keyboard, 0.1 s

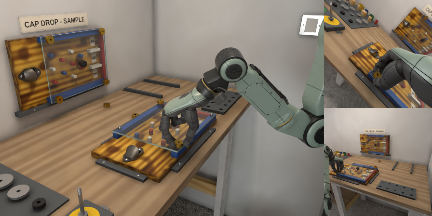R 48 392 687, 0 100 0, -96 0 29, 18, tips 15 35 148, 32 70 149, 8 74 150, -14 52 67. Base. Camera 455, 0 39 92, 100 0 0

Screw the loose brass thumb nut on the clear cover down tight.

-
